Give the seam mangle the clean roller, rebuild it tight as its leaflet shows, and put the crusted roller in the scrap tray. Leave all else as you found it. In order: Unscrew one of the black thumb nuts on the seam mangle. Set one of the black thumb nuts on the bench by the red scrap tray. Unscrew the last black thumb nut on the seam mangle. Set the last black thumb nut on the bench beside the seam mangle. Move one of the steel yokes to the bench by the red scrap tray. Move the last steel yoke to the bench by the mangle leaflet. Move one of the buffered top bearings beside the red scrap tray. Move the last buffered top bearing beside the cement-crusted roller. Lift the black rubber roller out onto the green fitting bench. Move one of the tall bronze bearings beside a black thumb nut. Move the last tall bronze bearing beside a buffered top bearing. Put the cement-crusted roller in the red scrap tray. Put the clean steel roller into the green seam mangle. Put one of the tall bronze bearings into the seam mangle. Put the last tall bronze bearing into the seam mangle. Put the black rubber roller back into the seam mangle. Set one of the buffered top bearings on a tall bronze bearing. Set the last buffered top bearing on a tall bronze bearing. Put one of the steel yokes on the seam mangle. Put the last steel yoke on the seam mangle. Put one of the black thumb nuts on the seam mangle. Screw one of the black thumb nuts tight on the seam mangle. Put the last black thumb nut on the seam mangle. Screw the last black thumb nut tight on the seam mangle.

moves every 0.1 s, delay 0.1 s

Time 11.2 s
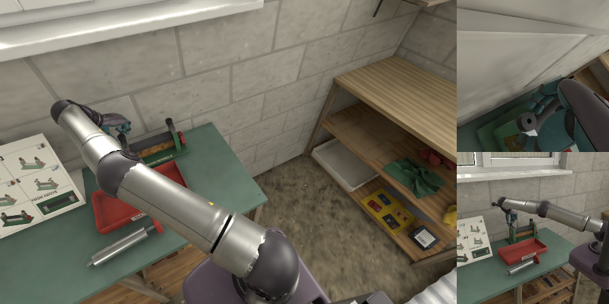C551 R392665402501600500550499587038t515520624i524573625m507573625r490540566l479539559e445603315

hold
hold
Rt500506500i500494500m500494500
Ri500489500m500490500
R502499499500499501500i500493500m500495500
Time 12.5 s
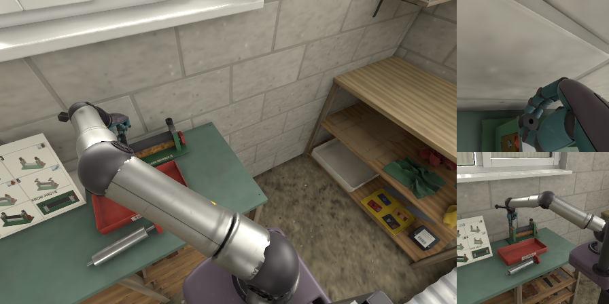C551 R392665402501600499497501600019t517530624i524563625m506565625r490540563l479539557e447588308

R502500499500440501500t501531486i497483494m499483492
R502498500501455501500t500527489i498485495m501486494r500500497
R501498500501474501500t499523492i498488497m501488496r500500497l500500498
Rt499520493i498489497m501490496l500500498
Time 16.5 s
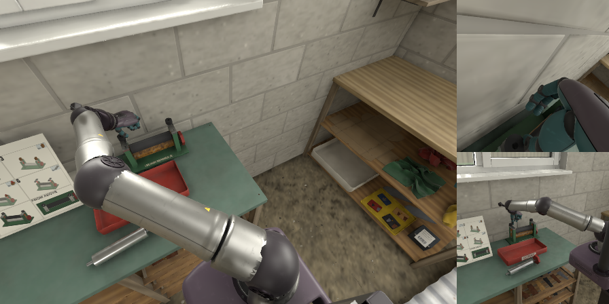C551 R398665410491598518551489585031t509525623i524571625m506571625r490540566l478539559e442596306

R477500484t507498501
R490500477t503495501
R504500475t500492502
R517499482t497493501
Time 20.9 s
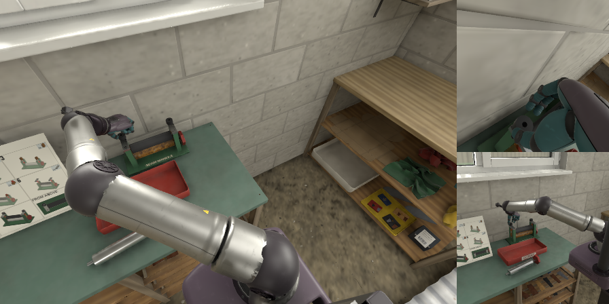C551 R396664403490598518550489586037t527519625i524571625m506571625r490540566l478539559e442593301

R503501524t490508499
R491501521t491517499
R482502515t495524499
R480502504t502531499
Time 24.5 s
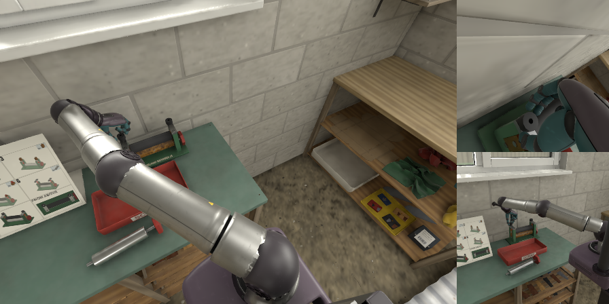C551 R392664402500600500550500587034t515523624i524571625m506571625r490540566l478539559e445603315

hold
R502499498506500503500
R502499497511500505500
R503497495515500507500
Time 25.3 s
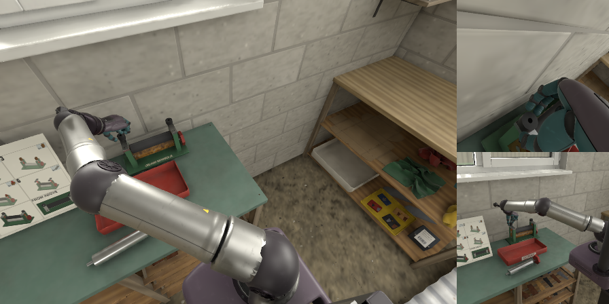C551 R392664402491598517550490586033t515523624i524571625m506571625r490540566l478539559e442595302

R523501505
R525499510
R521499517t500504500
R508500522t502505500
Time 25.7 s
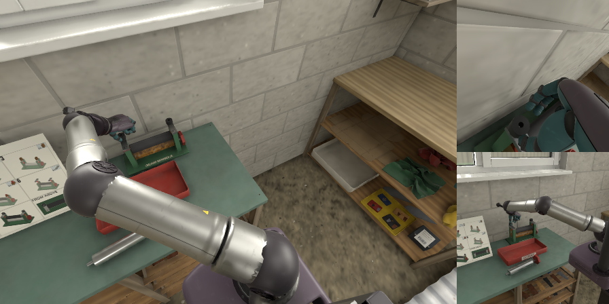C551 R397664404490598518551489586037t513519625i524571625m506571625r490540566l478539559e442592300

R495500521t504505500
R481500514
R474499504t504500500
R475500492t504496500
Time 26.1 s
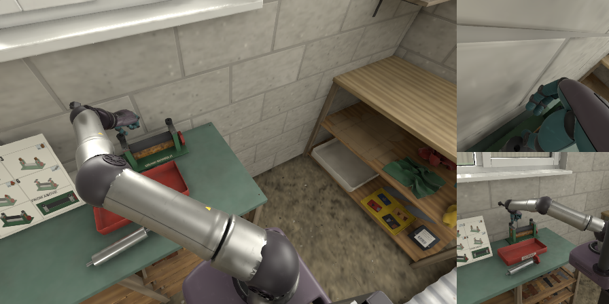C551 R397664411490598518551489586028t513528624i524571625m506571625r490540566l478539559e443596307

R481500482t502493501
R495500477t499491501
R506499477499500500500t498493501
R508498484495500497500t498496500
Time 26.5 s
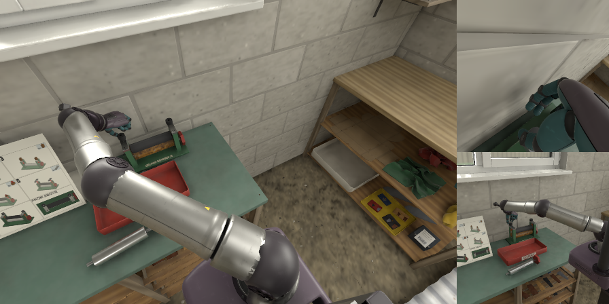C551 R391664407490598518551489586032t518524624i524571625m506571625r490540566l478539559e442599306

R505499491490500495500t498499500
R500499497486500493500t498501500
R498499498485500492500t499502500
R499498498489500494500
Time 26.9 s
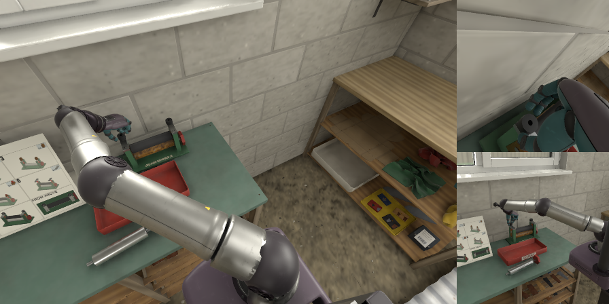C551 R392664403495599510550494586035t516521624i524571625m506571625r490540566l478539559e443598308

hold
hold
hold
hold
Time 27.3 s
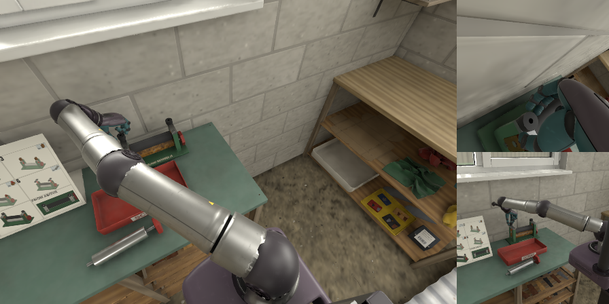C551 R392664402500600500550500586034t515522624i524571625m506571625r490540566l478539559e445603315

hold
R502500500500499500500t500505500i500495500m500495500
hold
R502499499500498500500t500505500i500495500m500495500
R502499499500497501500t500505500i500495500m500499500
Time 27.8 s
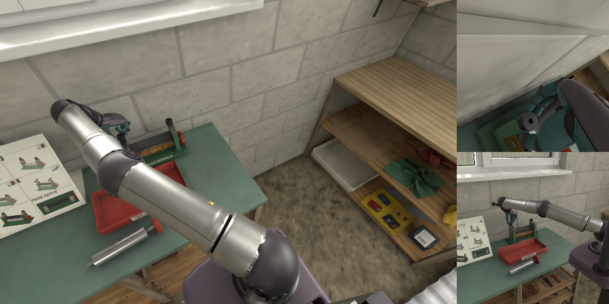C551 R392664402501600500550500587027t515525624i524567625m506568626r490540566l478539559e445603315

R501499498500493501500t500503499i500498499m500498499
R501498499500486501500t500510497i499495498m500494497r500501499l501501498
R502498499500471500500t501513496i499493498m500492497r500500497
R502498499500455500500t501514496m500491497l501501497
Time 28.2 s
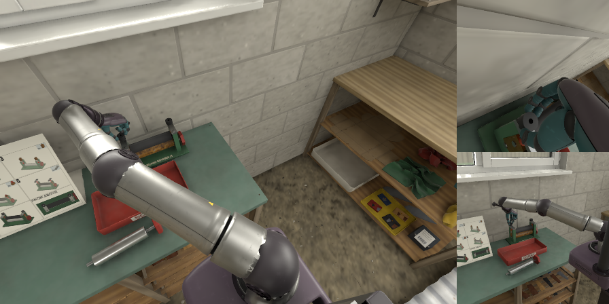C551 R392664402500600500543500590024t515528624i524566625m506567625r490540565l479539559e445599313

R502498499500444500500t501516495i499492498r500500497
R502499499500438501500t501518495i498492498m499490497r500500497l500500498
R502500499500436501500r500500497l500500498
R502499499501437501500r500500497l500500498
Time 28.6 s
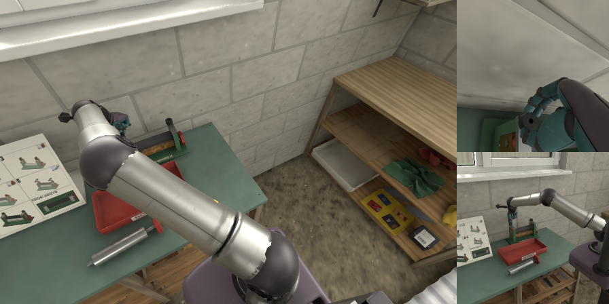C551 R392664402501600498487502599022t515529624i524564625m506566625r490540562l479540556e450582310

R501499498501439501500r500501497l500501498
R501498498500439501500
R500497499500438502500i499492497r500501498l500501498
R501491500499449503500
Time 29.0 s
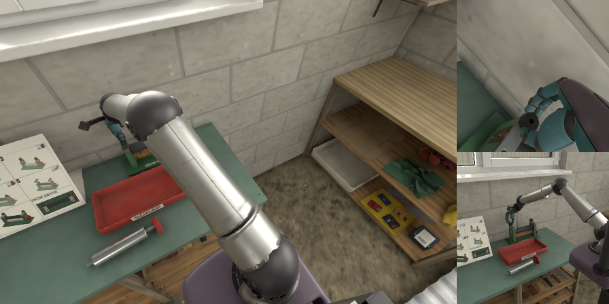C551 R392665401502600500425502566021t515529624i523564625m505566625r490541558l478541553e470574329

R501482499499469503500
R496481491500482502500t502518494i499494498r500501499l500501498
R490489479500484501500t501515496i499495499m501492497
R484505466500479501500t501511496i499496499m501493497
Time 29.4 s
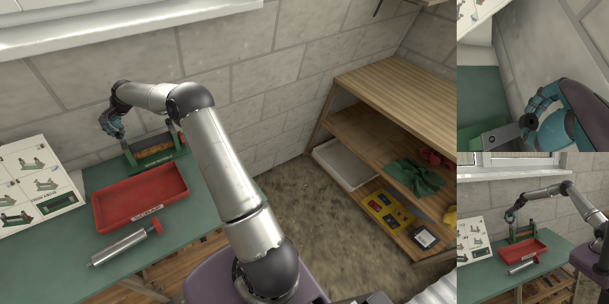C551 R391661400501600500403501525021t515529624i523563625m505566625r490541557l478541552e482579342

R478519457499475501500t500511497r499501499
R475528450499472500500
R474533447499470500500m500493498
R477536451500472500500
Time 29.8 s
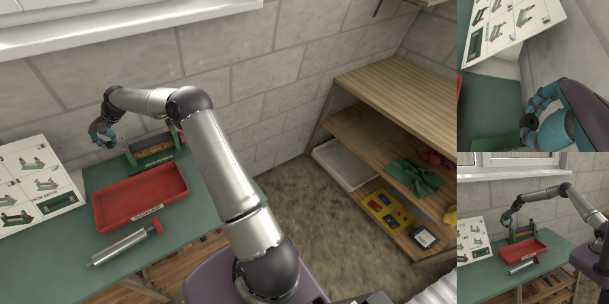C551 R384665387500600500400500499021t516529624i523563625m507566625r490542556l478542550e480583343

R481538459500475501500
R486539470500482501500
R491541480
R495542488
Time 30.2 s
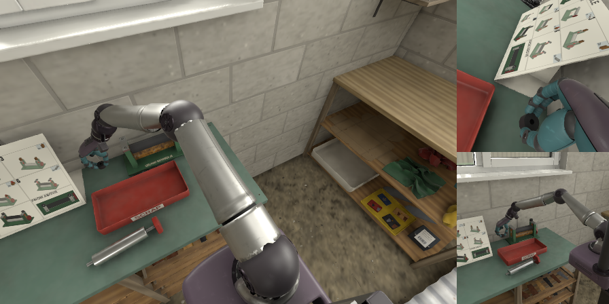C551 R377678373500600500405500469021t516529624i523563625m507566625r490542556l478542550e474594345

R498542494
R500539497
R501535498
R501527499
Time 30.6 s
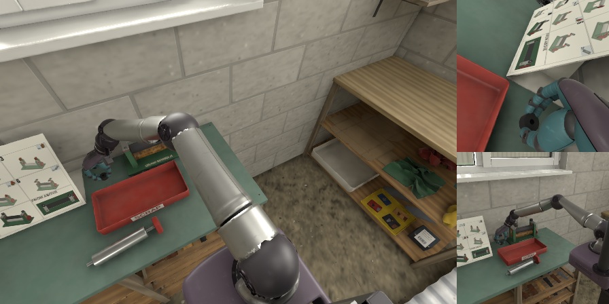C551 R375692370500600500406500466021t516529624i523563625m507566625r490542556l478542550e471603345

R501520499
R502512499
hold
hold
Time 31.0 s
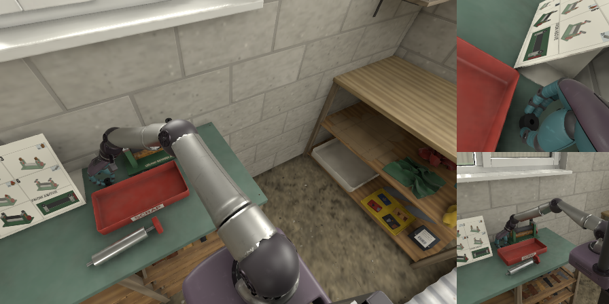C551 R375700370500600500406500466021t516529624i523563625m507566625r490542556l478542550e470609346

R501500500
hold
hold
R502499499500499500500t499508498i500498500m500495498
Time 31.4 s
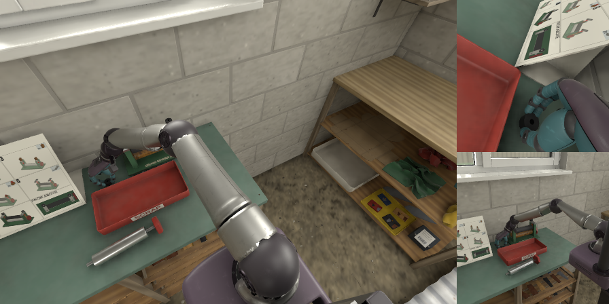C551 R375701370500600500406500466021t516529624i523563625m507566625r490542556l478542550e470609346

Rt500502500i500499500m500499500
Rt500499500i500501500m500501500
R501497500500499500500t500497500i500503500m500503500
R501489500500500500500t500495500i500506500m500505500
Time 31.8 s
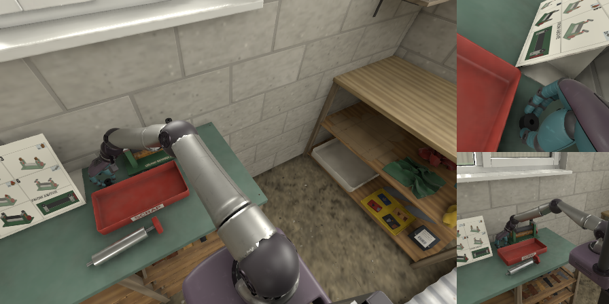C551 R375701370500600500406500465023t516528624i523564625m507567625r490542556l478542550e470609346

R501478500t500493500i500508500m500507500r500498503l500499501
R501466500m500504500r500498506l500499504
R502458499r500499505l501498507
R502453499r500500503l501498506
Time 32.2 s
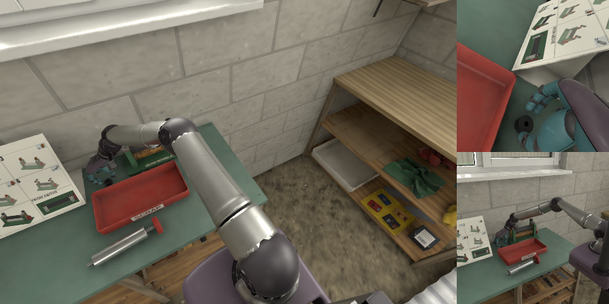C551 R375695370500600500406500465036t516521624i523572625m507574625r490541559l478541552e471606346

R502451500r500500502l500500502
R505452503r500500502l500500502
R508454506500502500500r500500502
R514460511500510500500t499500500r500500502l501499503
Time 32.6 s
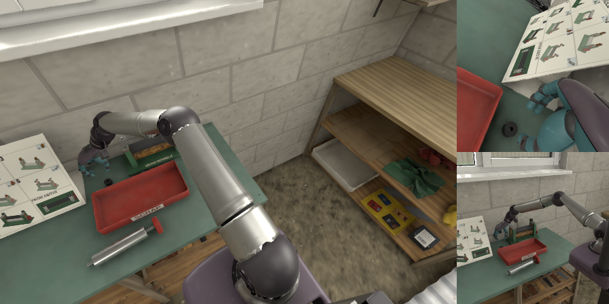C551 R375680370500600500406500465038t516520624i523573625m507574625r490541562l478540557e473596344

R519467515500520500500r500500502l501500501
R526474521500531500500r500500502l501499501
R531479526500539500500
R536483531500543500500
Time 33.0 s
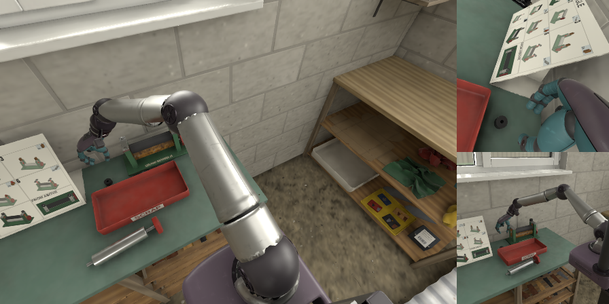C551 R380668375500600500401500484038t515520624i523573625m507574625r490541565l479539559e479583342

R539487533500545500500
R540488534500545500500
R541489535500545500500
R541488536501545500500
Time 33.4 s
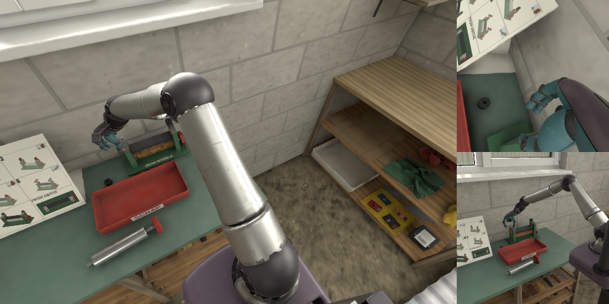C551 R392664386500600499406501534038t515520624i523573625m507574625r490540566l479539560e482569334

R541488536501545500500
R540488535501545500500
R540487535501545500500
R540488535500545499500
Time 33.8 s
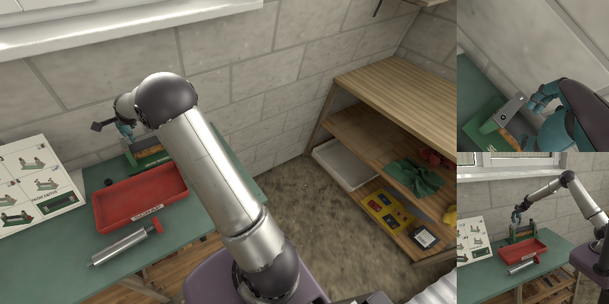C551 R406660398500600499436500577038t515520624i523573625m507574625r490540566l479539560e475562321

R540487535501545499500
R539487535501545499500
R539487535501545499500
R539488534501545499500
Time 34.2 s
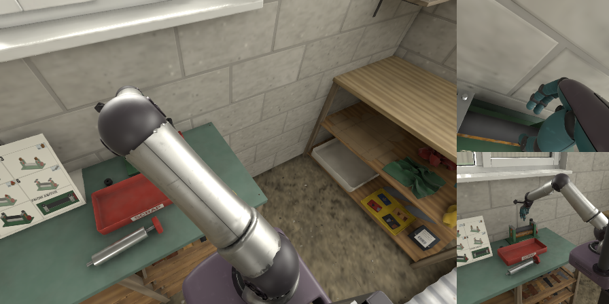C551 R419657410499600499483501599038t515520624i523573625m507574625r490540566l479539560e463566312

R538490533500544499500
R533496528500539499500
R526502522500531499500
R518511514500520499500
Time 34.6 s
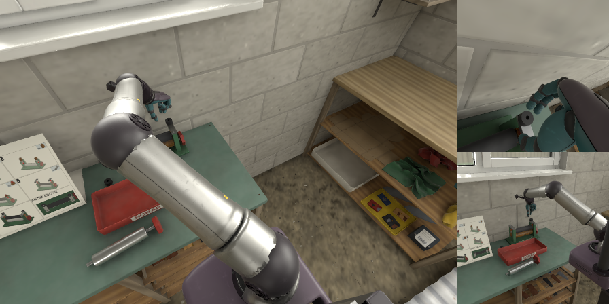C551 R431653422499600500533500594038t515520624i523573625m507574625r490540566l479539560e456577314

R510516507
R506513503
hold
hold
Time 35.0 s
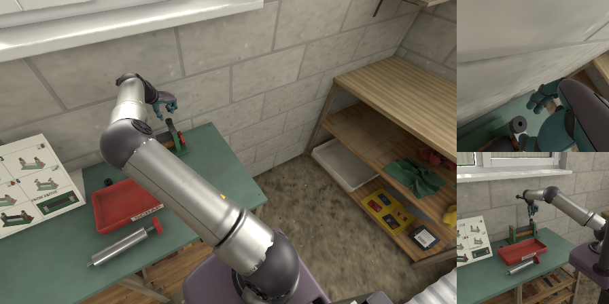C551 R436657425500600500549500587038t515520624i523573625m507574625r490540566l479539560e454584318

R501500499
hold
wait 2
R502504500
R502509500
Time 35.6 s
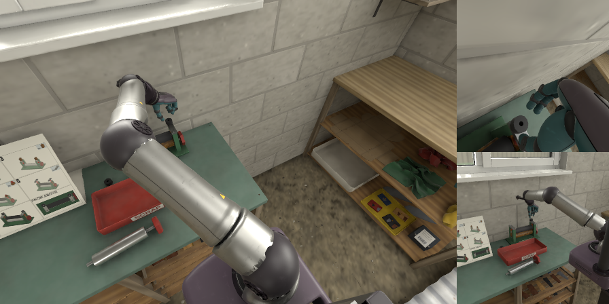C551 R436658425500600500549500587038t515520624i523573625m507574625r490540566l479539560e454584319

R502514500
R502516500
R502515500
R501512500
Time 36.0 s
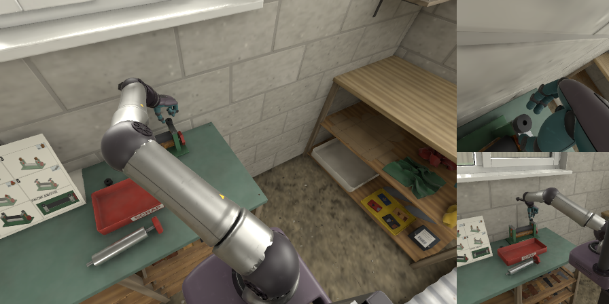C551 R436662426500600500549500587038t515520624i523573625m507574625r490540566l479539560e453586319

R501507499
hold
hold
hold
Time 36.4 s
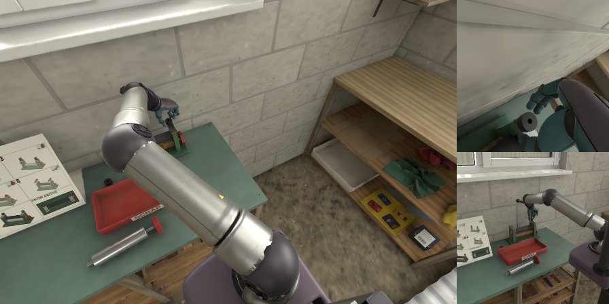C551 R436665426500600500549500587038t515520624i523573625m507574625r490540566l479539560e453588319

hold
Rt500511500i500490500m500489500
R502499500500499500500t501511498i500496499m499494498r500500499l500500499
Rt500503500i500498500m500496500r500500501l500501500
R502499500500497500500t500499500i500501500m500499500
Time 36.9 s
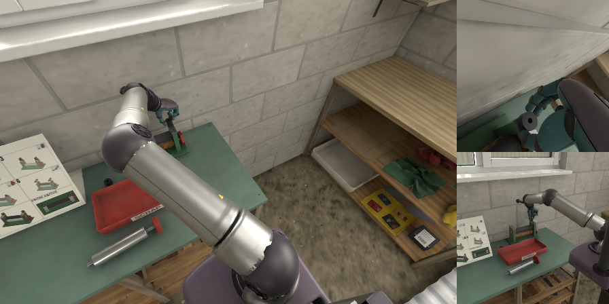C551 R436665426500600500549500587025t515527624i523567625m507567625r490540566l479539560e453588319

R501499500500493500500t502518495i499490498m500490497r500500499l500500499
R501499500500485500500t504536485i498481494m499481492r500500497l500500497
R501499500500470500500t505539482i498481494m499480491l501500497
R502499500500455501500t504539482i498482494m499480491r500500497l501501497
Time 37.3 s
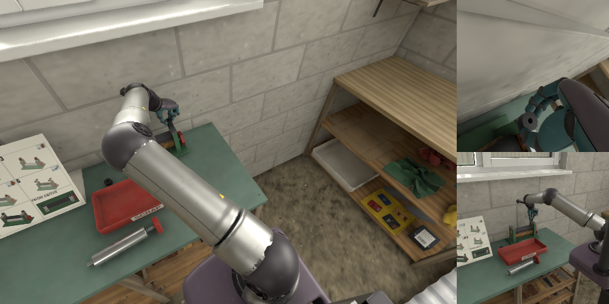C551 R436666426500600500542500591021t516529623i523565624m506565625r490540565l478539558e454586319

R502500499500446501500t504539481i497482494r500500497
R502500499500444501500t505542478i497481493m498479490l500500498
R501501499500445501500t504540480i497482493m498480490r500500497l500500498
R501500499501446501500t503537483i498482494m499481492l500500498
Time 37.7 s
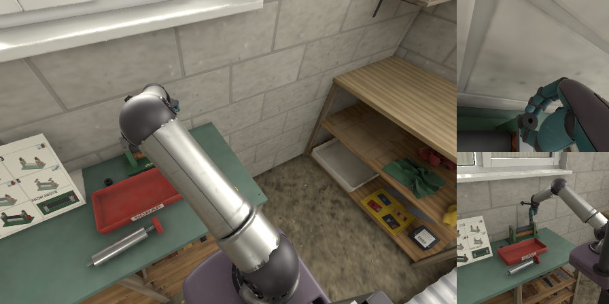C551 R436666426500600499488501599020t516530623i523564625m506565624r490540561l479540555e468572326

R501499500501453501500t502534484i498484494m501483492r500501497l500501498
R501499500501469501500t501532486i498484495m501484493r500501497l500501498
R501499500t501530487i498486495m501485493l500501498
Rt500530488m501485494r500501498
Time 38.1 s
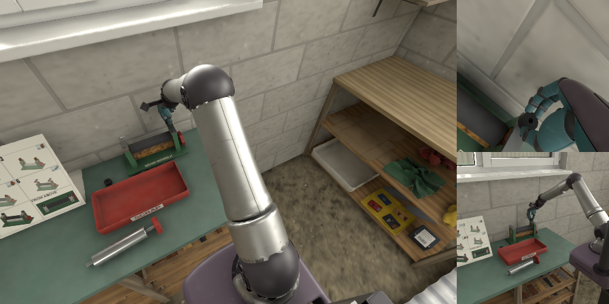C551 R435666425501600500439501579020t517530623i523564625m505564624r490541558l478541553e492568340

Rt500528488i499487495m500486494l500501499
Rt500528489i499487496r500502499
Rt500524491i499490497m500488495
Rt500510497i499496499m501495498r499500500
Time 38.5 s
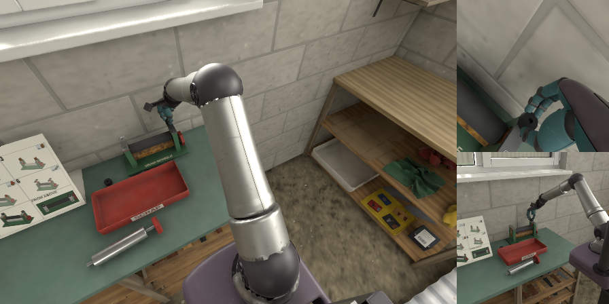C551 R436666426500600500435500576020t516529624i524564625m506565625r490543556l478542551e495569341

Rt500499500i499501500m501501500r500499500l500499500
Rt500497500i499503500m500503500
Rt500496500i500505500m500505500
Rt499495500i500506500m500505500r500499502l501499503
Ri500504500r500499506
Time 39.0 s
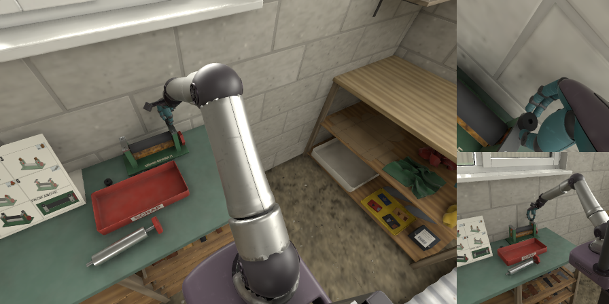C551 R436666426500600500435500576028t516525624i523568625m506569625r490542556l478541551e495569341

Rt499498500i500501500l501498504
R501499499l501499505
Rr500500502l500499504
R501499499500501500500t500501501i500500501r500500502l500500503
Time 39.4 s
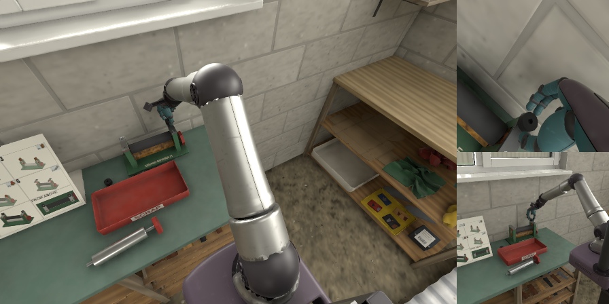C551 R436666426500600500435500576034t515522624i523571625m506571625r490541562l479539557e495569341

R501500499500514500500r500500502l500500502
R501501499500531500500r500500502
R500500498500545500500r500500502
R500498499500553500500
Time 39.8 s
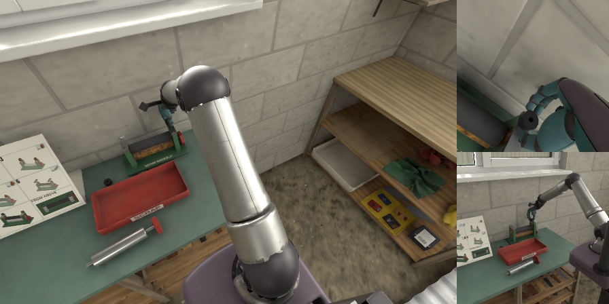C551 R436667425500600499452501588033t515523625i523571626m506571625r490541564l479539559e489568337

R500496500501557500500r500500501
R500495501502561499500t500499500
R499495500503564499500
R499495499506550502500
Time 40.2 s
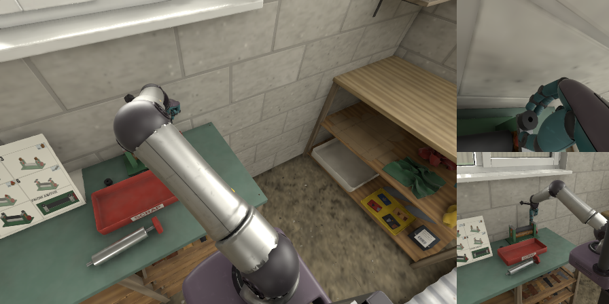C551 R436666426499600498516502599033t515523625i523571626m506571625r490541566l479539559e462576323

R500496497510530505500
R502497496514512507500
R504497496515503508500
R504498499512501506500
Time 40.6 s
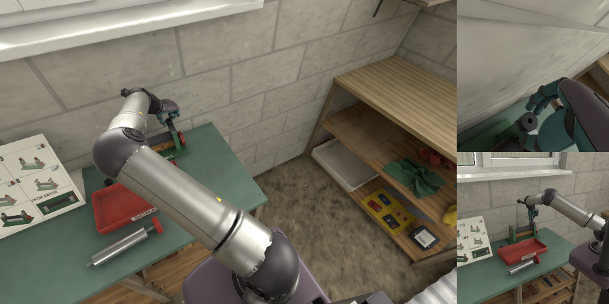C551 R436665425494599510549494587034t515522625i523571626m506571625r490541566l479539559e451586315

R506500503
R513501505
R521501505
R524499509t500501500
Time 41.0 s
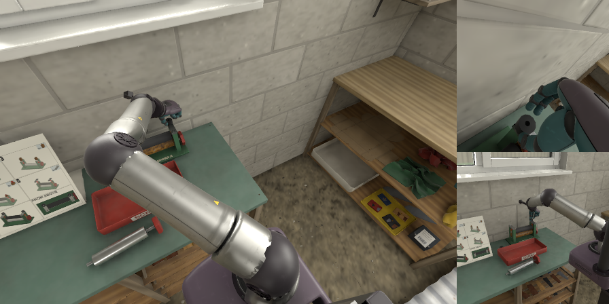C551 R438665427490598518550489586036t515520625i523571626m506571625r490541566l479539559e449585311

R523499515t500504499
R512499521t500507499
R498499523t502510499
R485499517t504510499
